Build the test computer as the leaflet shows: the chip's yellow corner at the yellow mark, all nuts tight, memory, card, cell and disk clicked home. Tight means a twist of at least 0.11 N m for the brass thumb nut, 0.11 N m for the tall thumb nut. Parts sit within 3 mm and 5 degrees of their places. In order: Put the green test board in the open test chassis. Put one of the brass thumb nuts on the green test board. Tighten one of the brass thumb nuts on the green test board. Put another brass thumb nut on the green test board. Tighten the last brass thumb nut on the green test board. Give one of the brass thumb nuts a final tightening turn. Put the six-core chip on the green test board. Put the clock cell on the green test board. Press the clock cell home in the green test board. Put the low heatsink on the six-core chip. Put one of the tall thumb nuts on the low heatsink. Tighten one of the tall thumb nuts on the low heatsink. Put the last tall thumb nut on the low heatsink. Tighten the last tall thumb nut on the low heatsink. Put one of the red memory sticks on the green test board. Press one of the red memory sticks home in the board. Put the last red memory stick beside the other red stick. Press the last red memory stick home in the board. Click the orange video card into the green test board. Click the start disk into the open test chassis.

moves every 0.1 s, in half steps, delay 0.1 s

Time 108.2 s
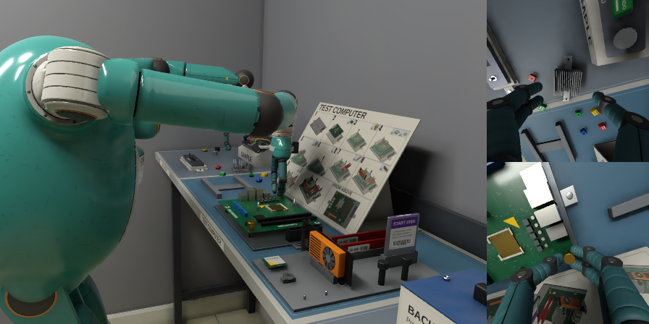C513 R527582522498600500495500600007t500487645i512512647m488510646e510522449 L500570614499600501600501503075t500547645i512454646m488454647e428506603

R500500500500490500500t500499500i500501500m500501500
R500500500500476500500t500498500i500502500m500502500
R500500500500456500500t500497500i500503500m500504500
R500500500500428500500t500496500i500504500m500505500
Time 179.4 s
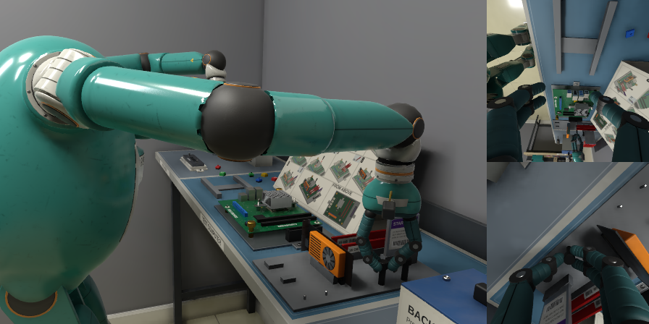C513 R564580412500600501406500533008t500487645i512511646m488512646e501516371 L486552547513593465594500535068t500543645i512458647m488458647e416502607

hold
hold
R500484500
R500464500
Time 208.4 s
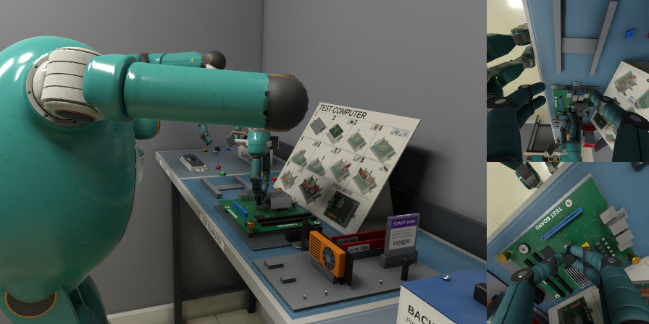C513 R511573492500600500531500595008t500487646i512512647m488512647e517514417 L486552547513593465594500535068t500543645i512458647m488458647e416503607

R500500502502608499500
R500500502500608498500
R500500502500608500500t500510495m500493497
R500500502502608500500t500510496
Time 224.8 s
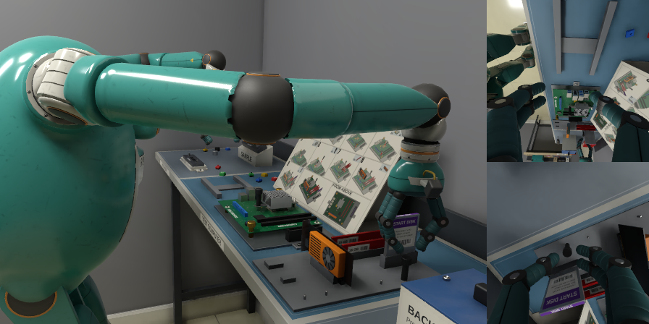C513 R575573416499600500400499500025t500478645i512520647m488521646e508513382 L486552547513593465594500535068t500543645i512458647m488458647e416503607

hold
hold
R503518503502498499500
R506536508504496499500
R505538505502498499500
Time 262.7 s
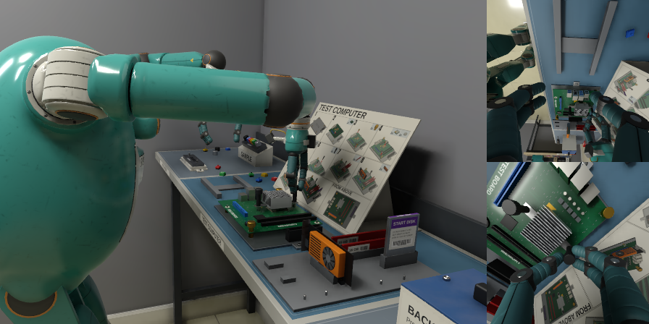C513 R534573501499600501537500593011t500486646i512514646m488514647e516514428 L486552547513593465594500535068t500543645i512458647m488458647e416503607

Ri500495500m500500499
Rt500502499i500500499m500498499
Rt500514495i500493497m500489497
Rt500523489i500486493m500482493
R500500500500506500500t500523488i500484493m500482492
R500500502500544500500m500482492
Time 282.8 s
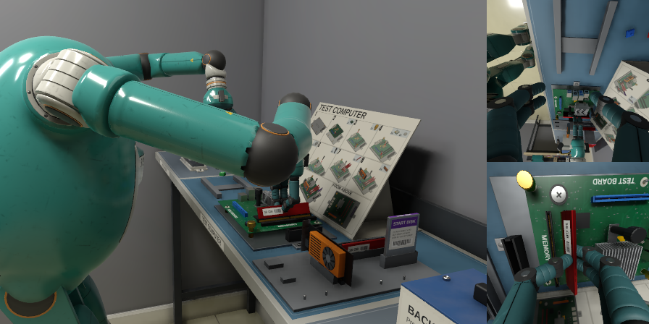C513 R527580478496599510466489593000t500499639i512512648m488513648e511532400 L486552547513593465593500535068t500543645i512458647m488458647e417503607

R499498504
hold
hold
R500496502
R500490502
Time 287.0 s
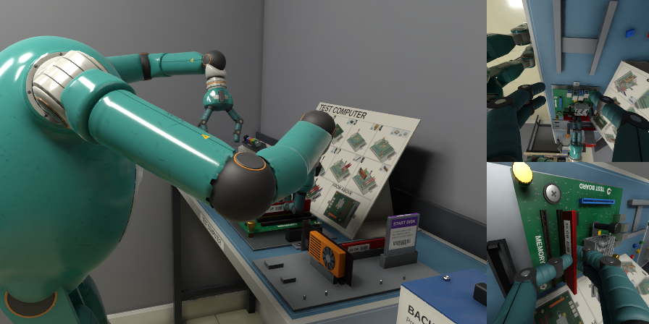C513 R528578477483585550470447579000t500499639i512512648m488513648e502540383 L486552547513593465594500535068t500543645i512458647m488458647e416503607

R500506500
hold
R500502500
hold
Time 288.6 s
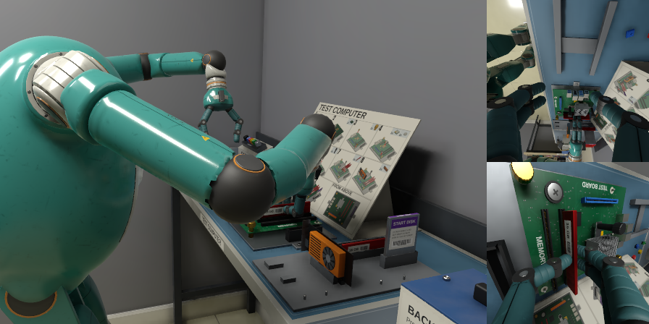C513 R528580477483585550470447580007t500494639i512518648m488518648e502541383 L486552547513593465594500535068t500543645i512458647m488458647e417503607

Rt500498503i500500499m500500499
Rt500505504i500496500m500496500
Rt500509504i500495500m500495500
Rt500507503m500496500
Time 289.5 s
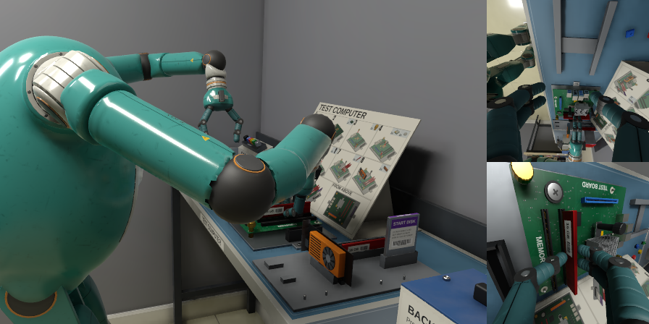C513 R528580477483585550470447579013t500491646i512521647m488521647e502541383 L486552547513593465594500535068t500543645i512458647m488458647e416503607

R499494504491500496500i500496500
R498490508483500494500i500497500m500497500
R498490508479500493500
R497494505475500492500
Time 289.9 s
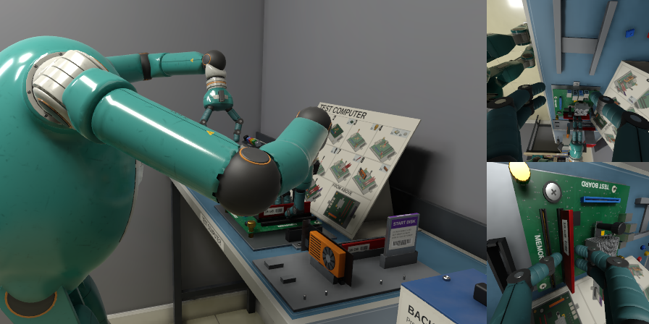C513 R527579478486589543469455584019t500482646i512518647m488518647e504539385 L486552547513593465593500535068t500543645i512458647m488458647e416503607

R497494505471500491500
R499492504471500491500
R501492504473500491500
R499496504477500492500
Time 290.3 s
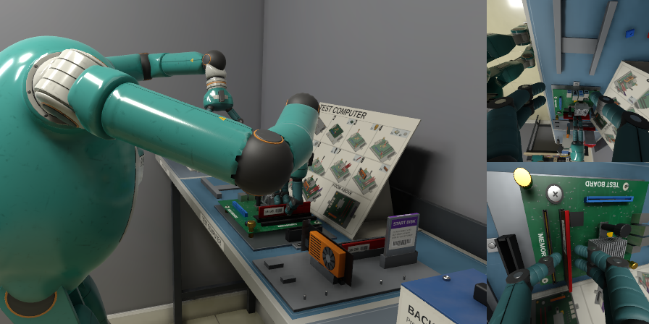C513 R527577479493598521466478591019t500482646i512518647m488518647e510533396 L486552547513593465594500535068t500543645i512458647m488458647e417503607

R500496502481500493500
R500496502486500497500
hold
hold
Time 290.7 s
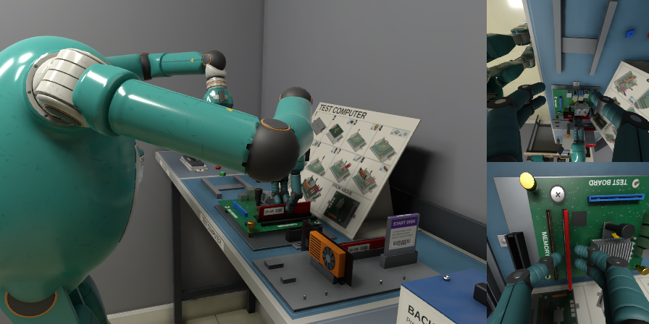C513 R527577479496599511465488593019t500482646i512518647m488518647e512531400 L486552547513593465594500535068t500543645i512458647m488458647e417503607

R498500500500500500500
hold
R500500500
hold
Rt500506500i500495500m500495500
hold
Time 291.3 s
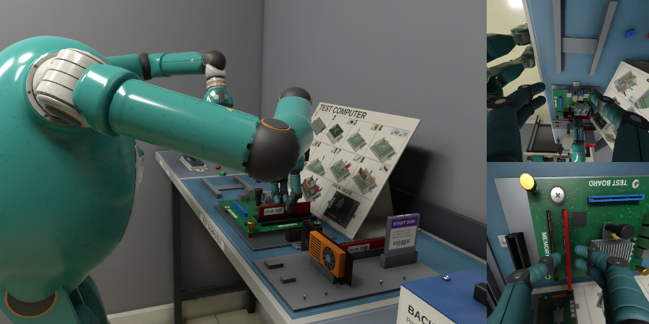C513 R527577479496599511465489593019t500482646i512518647m488518647e512530401 L486552547513593465594500535068t500543645i512458647m488458647e416503607

Rt500507500i500495500m500494500
Rt500507500i500494500m500494500
Rt500506500i500494500m500494500
Rt500506500i500494500m500494500
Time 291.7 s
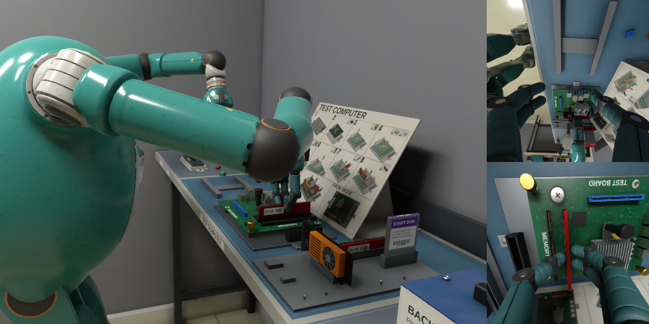C513 R527577479496599511465488593006t500489646i512512647m488512647e512530401 L486552547513593465593500535068t500543645i512458647m488458647e416503607

Rt500508496i500495497m500494497
Rt500522487i500485492m500484491
Rt500533477i500475486m500474485
Rt500535474i500472484m500471483
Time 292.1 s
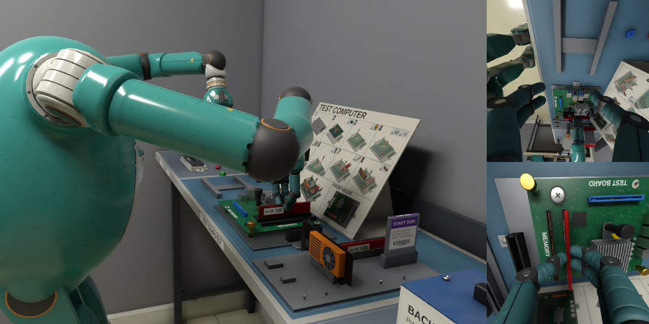C513 R527577479496599511465488593001t500492646i512510647m488510647e512530400 L486552547513593465593500535068t500543645i512458647m488458647e416503607

R500500500t500534475
Rt500533476
hold
hold
R500502500
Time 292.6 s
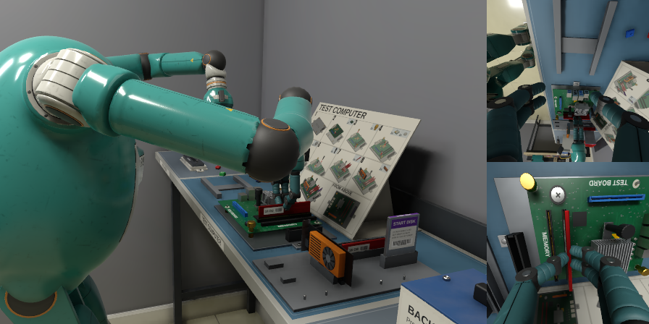C513 R527577479496599511465488593000t500493645i512510646m488510647e512531400 L486552547513593465594500535068t500543645i512458647m488458647e416503607

R500506500
R500510500
R500514498
R500518498
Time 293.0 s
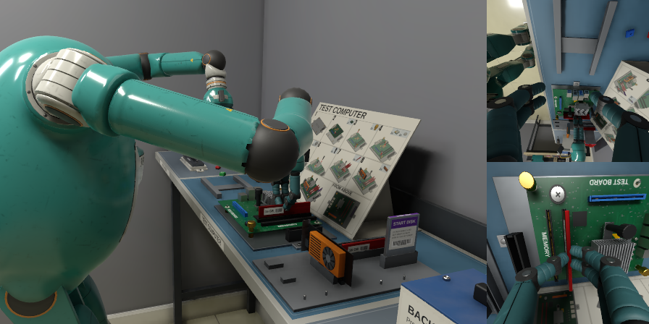C513 R527577479496599511465488593000t500494645i512510646m488510646e512531400 L486552547513593465594500535068t500543645i512458647m488458647e416502607

R501524496
R501528496
R501532494
R500534494
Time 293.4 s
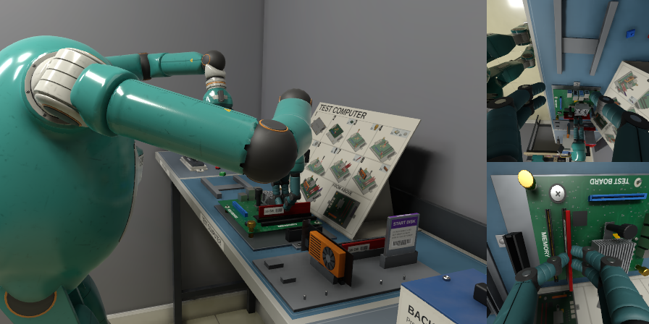C513 R527578479496599512465488593000t500494644i512510646m488510646e511531400 L486552547513593465594500535068t500543645i512458647m488458647e416503607

R501536494
hold
R501536496
hold
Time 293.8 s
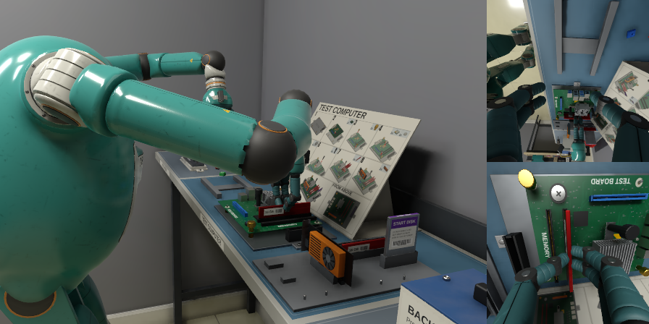C513 R527578478496599513465487593000t500494644i512510646m488510646e511531400 L486552547513593465594500535068t500543645i512458647m488458647e417503607

R501536496
hold
hold
R500526498
R500518500
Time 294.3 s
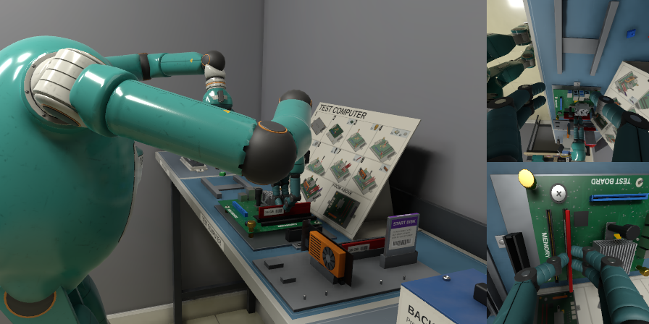C513 R527578478496599513465487593000t500494644i512510645m488510646e511531399 L486552547513593465594500535068t500543645i512458647m488458647e417503607

R500512502
R500508502
R500504502
R500498502
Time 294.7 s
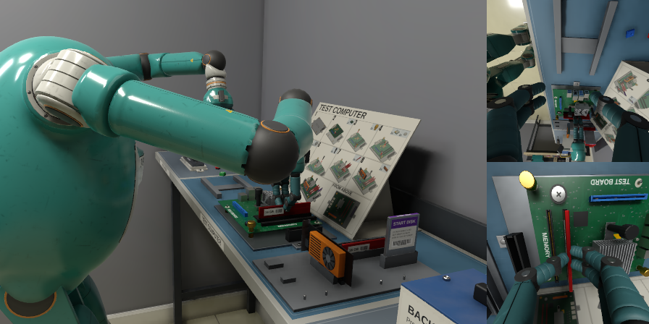C513 R527578478496599511465488593000t500494644i512510646m488510646e512531400 L486552547513593465593500535068t500543645i512458647m488458647e417503608

R500496502
R500494502
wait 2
Rt500518490i500486494m500485494
Rt500501500i500499500m500499500
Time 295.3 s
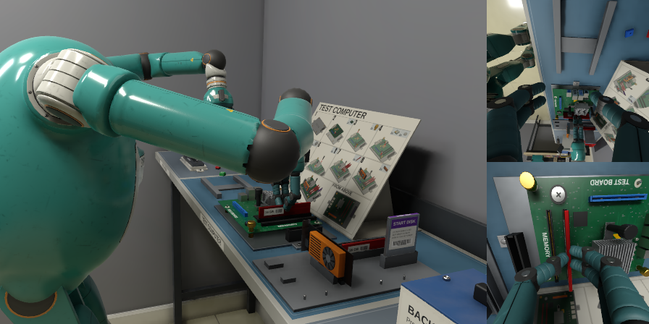C513 R527577478496599511465488593000t500493645i512509646m488509646e512531400 L486551547514593465594500535068t500543645i512458647m488458647e416502607

Rt500499500i500501500m500501500
Rt500498499i500503499m500503499
Rt500498498i500504499m500504499
Rt500494499i500506500m500506500
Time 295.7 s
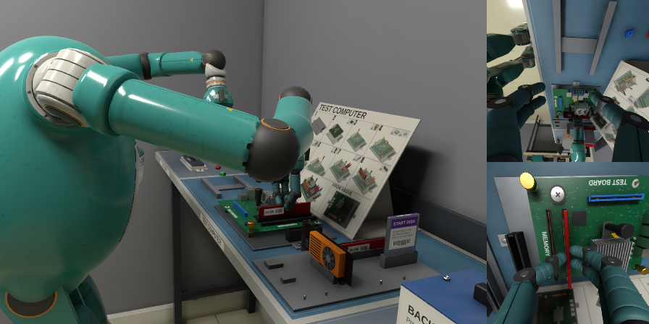C513 R527576479496599511465488593005t500490646i512511646m488511646e512530400 L486551547514593465594500535068t500543645i512458647m488458647e416502607

Rt500493500i500504501m500504501
hold
hold
Rt500499501
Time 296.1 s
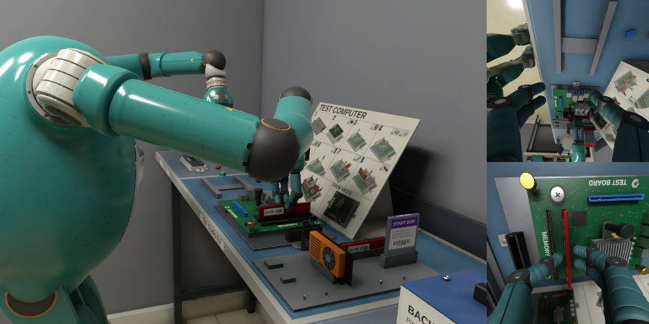C513 R527576479496599511465488593016t500483645i512516647m488516647e512530400 L486552547513593465593500535068t500543645i512458647m488458647e416502607

R500488498500498500500
R500462498500494500500
R509456490499476498500
R518472476497450495500
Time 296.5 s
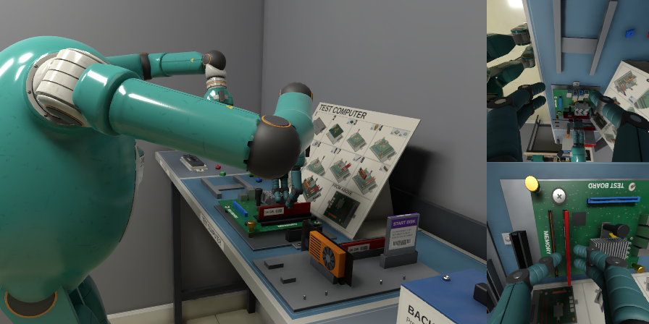C513 R527573478496599511463488592017t500482646i512516647m488516647e512528400 L486552547513593465594500535068t500543645i512458647m488458647e416503607

R523486467496430493500
R525494465496424493500
R525498465494424492500
R525500465493422494500
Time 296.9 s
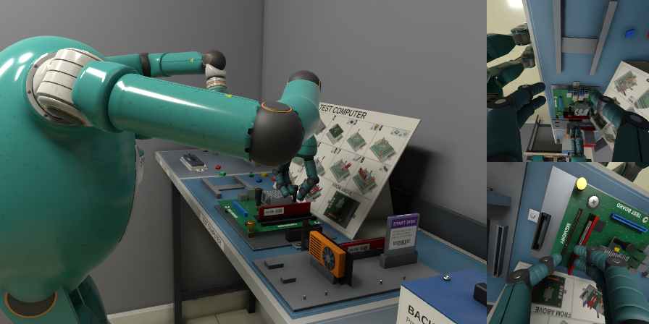C513 R532568472497600507425493565017t500482646i512516647m488516647e513524397 L486552547513593465594500535068t500543645i512458647m488458647e416503607

R528500464495422497500
R526500463495422497500
R525500465493420496500
R525500465492420498500
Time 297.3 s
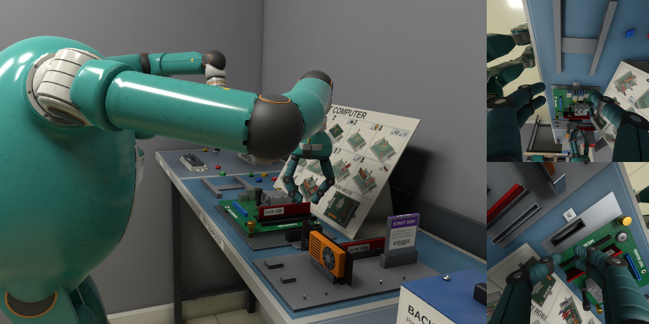C513 R538568463499600501400499505017t500482646i512516647m488516647e512520393 L486552547513593465594500535068t500543645i512458647m488458647e416503607

R528500464492422500500
R525502465494422500500
R525502465494422500500
R525500465491422502500
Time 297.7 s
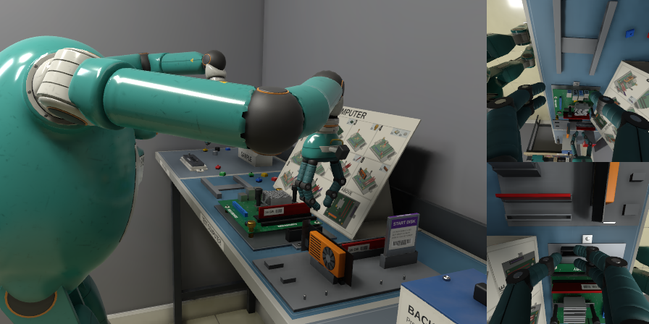C513 R544568456501600497412499453017t500482646i512516647m488516647e511518391 L486552547513593465593500535068t500543645i512458647m488458647e416503607

R525500465491422504500
R526500463491422504500
R525500465491422504500
R525500465490422506500
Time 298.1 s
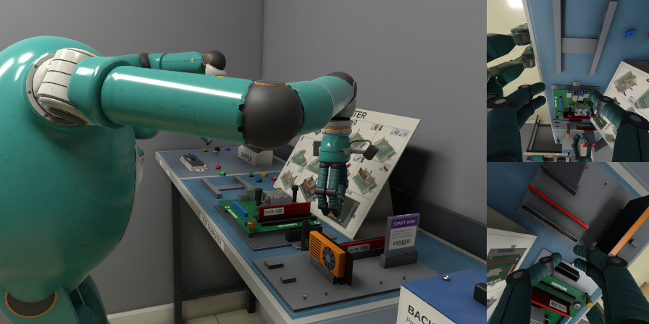C513 R549568448502600492453494412017t500482646i512516647m488516647e510515388 L486552547513593465593500535068t500543645i512458647m488458647e416503607

R525502465490424508500
R525504467492428508500
R519508472492436506500
R516512477493448504500
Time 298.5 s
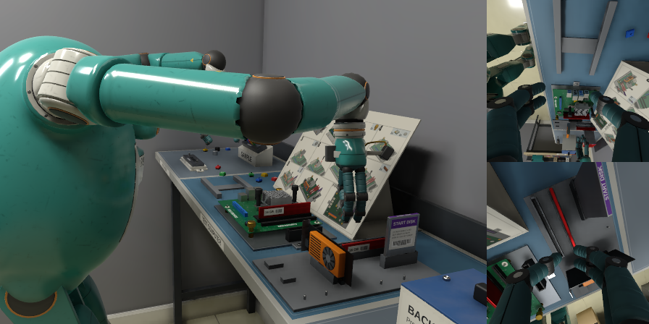C513 R555569440504599487508487401017t500482646i512516647m488516647e510514386 L486552547513593465593500535068t500543645i512458647m488458647e416503607

R512516485495466505500
R506520493
R500518500500498500500
hold
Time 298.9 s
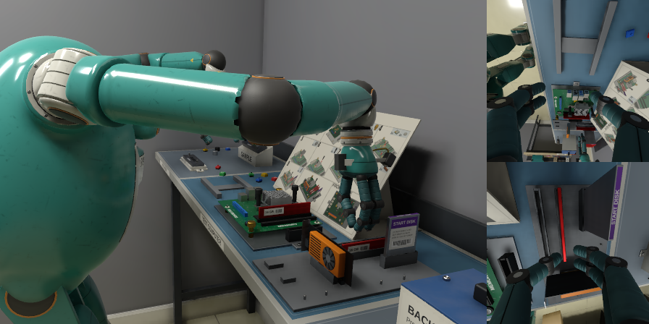C513 R558572437505599485534484408017t500482646i512516647m488516647e510514386 L486552547513593465593500535068t500543645i512458647m488458647e416503607

R500502500
R500502500500500500500
hold
R500500500
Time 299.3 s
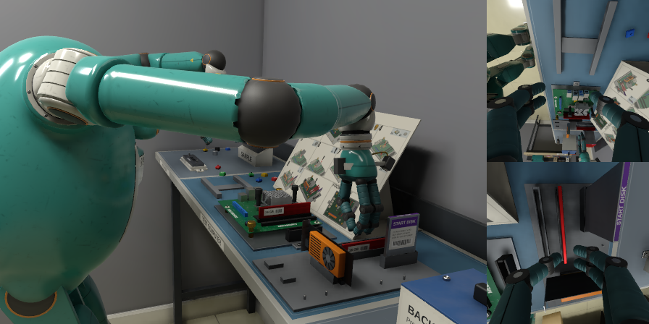C513 R557573437505599485534484407017t500482646i512516647m488516647e510515386 L486552547513593465594500535068t500543645i512458647m488458647e416503607

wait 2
R502510500
R502522500
R502528500502498500500
R502526500
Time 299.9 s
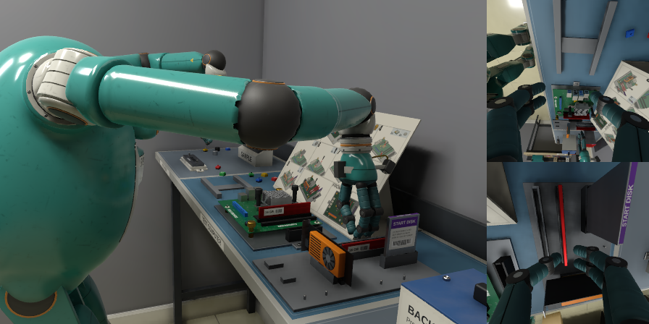C513 R558576437505599485534484407017t500482646i512516647m488516647e510516386 L486552547513593465593500535068t500543645i512458647m488458647e416503607

R501524502
R501518502
R502510500
hold
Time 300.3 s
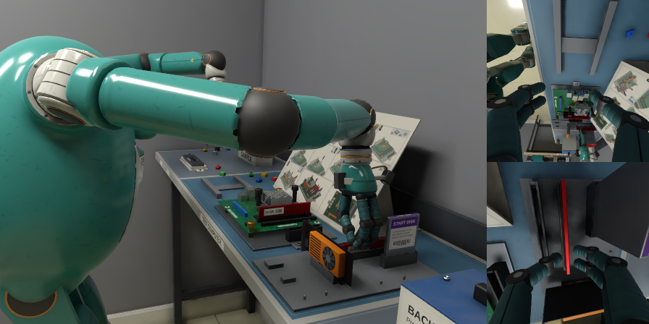C513 R558581437505599486535485408017t500482646i512516647m488516647e510518386 L486552547513593465594500535068t500543645i512458647m488458647e416503607

hold
hold
Rt500506500i500495500m500494500
hold
Rt500506500i500495500m500494500
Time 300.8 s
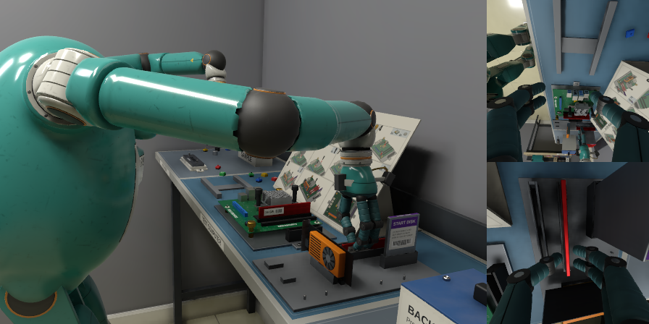C513 R558581437505599486535485408012t500485646i512514647m488514647e509518386 L486552547513593465594500535068t500543645i512458647m488458647e416503607

Rt500506500i500495500m500494500
Rt500506500i500495500m500494500
Rt500501500i500494500m500499500
Rt500508497i500494498m500493497
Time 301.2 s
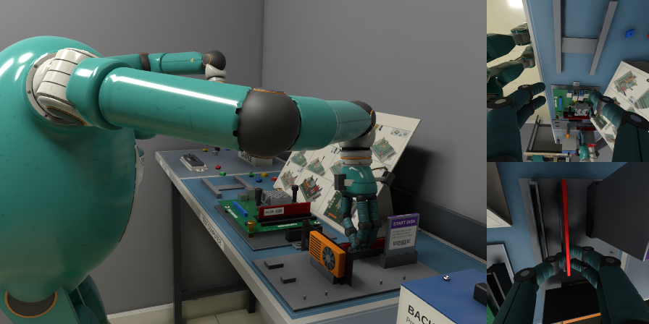C513 R558581437505599486535485408003t500490647i512510647m488509648e509518386 L486552547513593465594500535068t500543645i512458647m488458647e416503607

R500502500501500502500t500522488i500484492m500483491
Rt500533478i500476486m500474485
R500500500500500500500t500535474i500473483m500472483
Rt500535475m500471483
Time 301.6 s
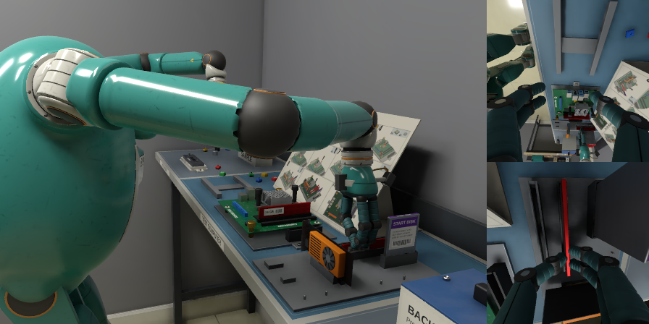C513 R558581437504599486535486408000t500491645i512508647m488508647e510518387 L486552547513593465593500535068t500543645i512458647m488458647e416503607

Rt500534476i500473484
hold
hold
R500486500
R500472500
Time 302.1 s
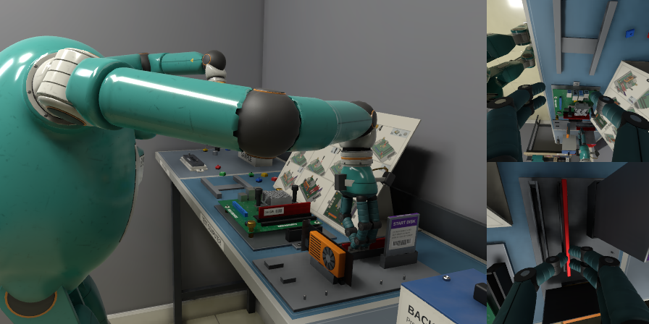C513 R558580437504599486535486408000t500492645i512508646m488508647e510518386 L486552547513593465594500535068t500543645i512458647m488458647e416503607

R500458500
R498452501
R486452513
R470456528
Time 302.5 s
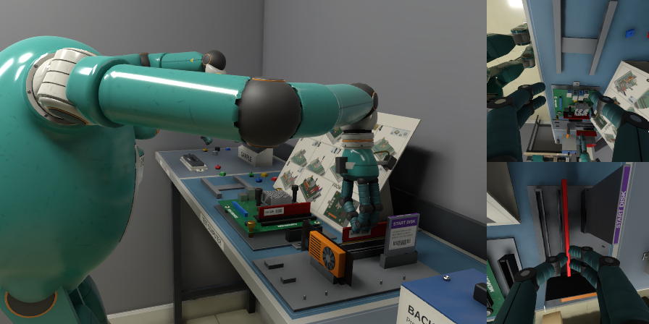C513 R558572438505599486535485408000t500492645i512508646m488508647e510515386 L486552547513593465594500535068t500543645i512458647m488458647e416503607

R453470546
R437486561
R430496565
R427498568
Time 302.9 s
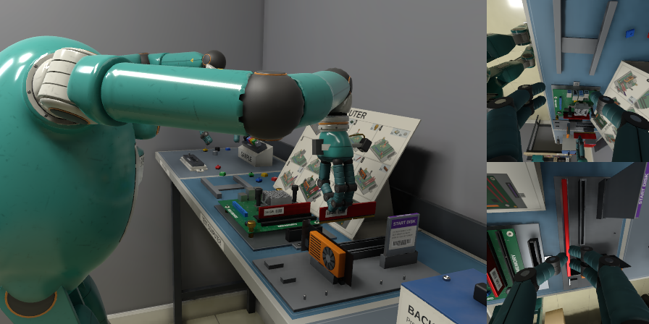C513 R546566448505599486535485408000t500492645i512508646m488508647e511513388 L486552547513593465594500535068t500543645i512458647m488458647e416503607

R427498568e512492536
R430498567e513486540
R433500561
R439510555e510500542
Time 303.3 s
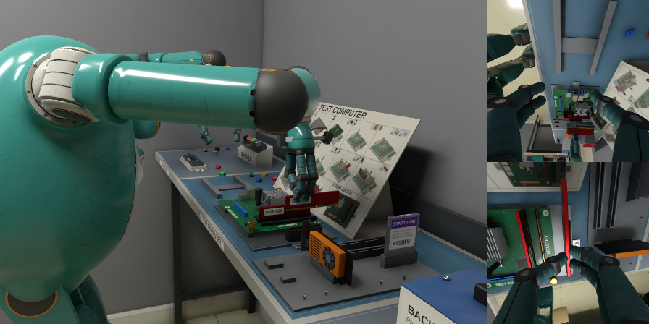C513 R530566463505599486535485408000t500492645i512508646m488508647e513512396 L486552547513593465594500535068t500543645i512458647m488458647e416502607

R457518541e509492531
R475528525e503500519
R489530510e502512507
R498522501
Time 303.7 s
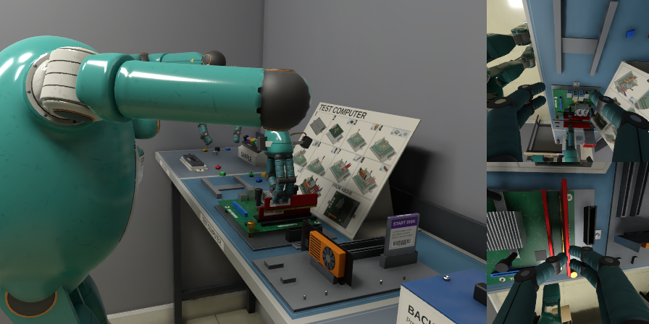C513 R522570471504599485535485408000t500492645i512508646m488508647e515512404 L486552547513593465594500535068t500543645i512458647m488458647e417503607

R498516500502500500500
R501502502
R502500500
hold
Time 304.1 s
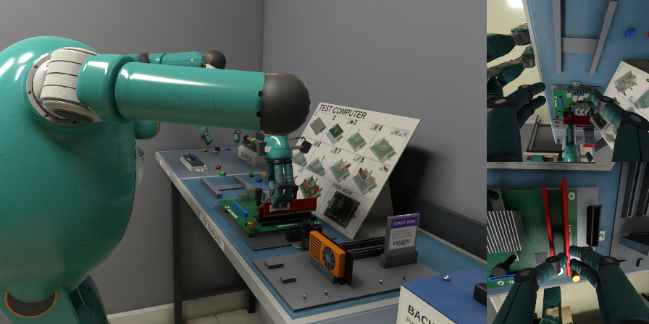C513 R522573471504599486535486408000t500492645i512508646m488508647e515513404 L486552547513593465593500535068t500543645i512458647m488458647e416503607

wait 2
R498506500499500498500
R496512499497500497500
R496514499496500499500t500533477i500472483
R498510500498500500500
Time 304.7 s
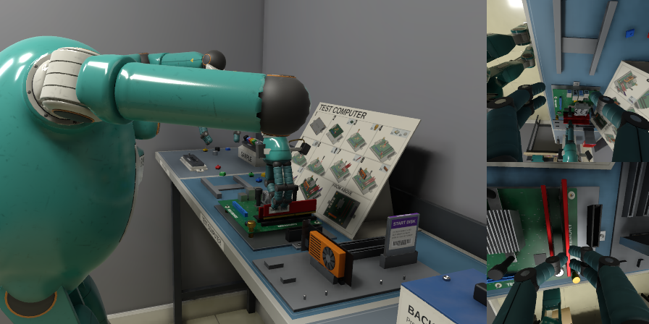C513 R521574471505599485535484408000t500492645i512508646m488508647e515514404 L486552547513593465594500535068t500543645i512458647m488458647e416503607

R500508498
R500508500
R500506500
R500504500
